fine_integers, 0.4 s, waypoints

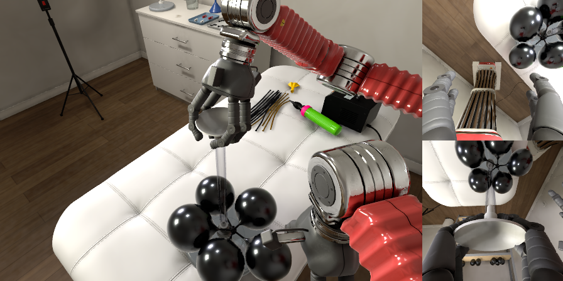R 605 -304 409, 31 33 -89, -71 71 2, 16, tips 19 -18 143, 18 14 142, -18 16 143, -18 -22 143. L 464 -90 293, 0 0 -100, 0 -100 0, 126, tips 18 74 147, 18 -74 147, -18 -74 147, -18 74 147. Camera 612 93 759, 0 -75 -67, -100 5 -5
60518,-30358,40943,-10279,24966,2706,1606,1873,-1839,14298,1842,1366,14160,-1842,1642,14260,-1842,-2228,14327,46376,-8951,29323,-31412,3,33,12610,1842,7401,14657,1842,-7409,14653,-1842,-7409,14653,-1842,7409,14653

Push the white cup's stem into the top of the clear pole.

60357,-30409,41575,-10307,24963,2652,127,1867,-710,13914,1842,-806,13293,-1842,-824,13348,-1842,680,13306,46315,-8933,29312,-31415,4,14,12610,1842,7401,14657,1842,-7409,14653,-1842,-7409,14653,-1842,7409,14653
